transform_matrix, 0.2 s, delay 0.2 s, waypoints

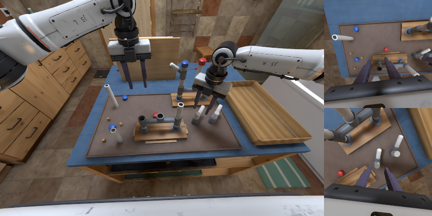R 477 -205 138, -1 0 -100, -62 -78 1, 49. L 528 88 252, 0 -1 -100, 11 -99 1, 49. Base. Head -2 50. Camera 147 -2 544, 64 -2 -77, -3 -100 0
right matrix: 0.781 -0.625 -0.005 0.477 -0.625 -0.781 -0.005 -0.205 -0.001 0.007 -1.000 0.138; gripper: 0.049
left matrix: 0.994 0.113 -0.003 0.528 0.113 -0.994 -0.006 0.088 -0.004 0.005 -1.000 0.252; gripper: 0.049
base: 0.000 0.000 0.000
head: -0.033 0.872

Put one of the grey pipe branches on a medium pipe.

right matrix: 0.790 -0.613 0.002 0.480 -0.613 -0.790 -0.003 -0.203 0.004 0.001 -1.000 0.122
left matrix: 0.997 0.075 0.005 0.572 0.075 -0.997 -0.001 0.175 0.005 0.002 -1.000 0.246
